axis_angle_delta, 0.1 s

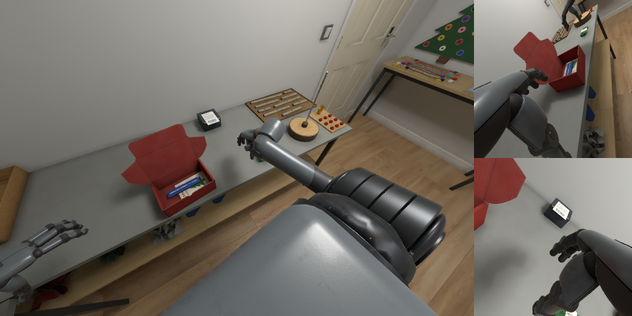R 470 -367 927, 4 1 -100, 99 -13 4, 79, tips 17 -1 124, 28 94 125, 6 95 125, -17 95 121. L 427 303 974, 9 -18 -98, -46 87 -20, 96, tips 17 37 107, 32 -130 106, 6 -131 107, -20 -130 104. Base. Head -37 52. Camera 111 -45 1469, 50 -37 -78, -60 -80 0

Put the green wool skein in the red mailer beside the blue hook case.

right position: -0.4 -5.5 0.1; rotation: -0.24 0.62 -0.75 1.3; gripper: 7.9; thumb: 0.0 0.0 0.0; index: 0.0 0.0 0.0; middle: 0.0 0.0 0.0; ring: 0.0 0.0 0.0
left position: 0.0 0.0 0.0; thumb: 0.0 0.1 0.0; index: 0.0 0.0 0.0; middle: 0.0 0.0 0.0; ring: 0.0 0.0 0.0
base: 0.0 0.0 0.0
